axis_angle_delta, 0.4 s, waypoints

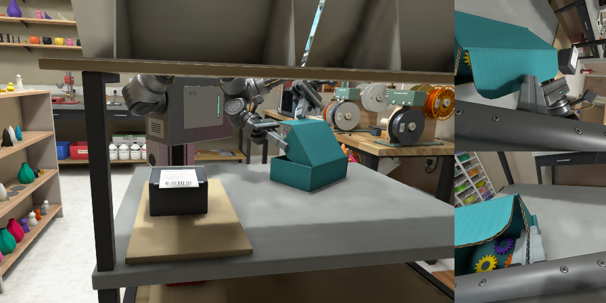R 606 -96 114, 93 0 -36, 0 -100 1, 2. L 572 29 192, 28 -72 -64, -32 -70 64, 0. Base. Camera 1087 -806 289, -69 69 -23, 70 71 3

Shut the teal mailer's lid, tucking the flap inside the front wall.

right position: -0.3 0.0 0.2; rotation: 0.15 0.94 0.31 0.4; gripper: 1.7
left position: 0.3 0.1 -2.3; rotation: 0.92 0.32 0.23 0.4
base: 0.0 0.0 0.0
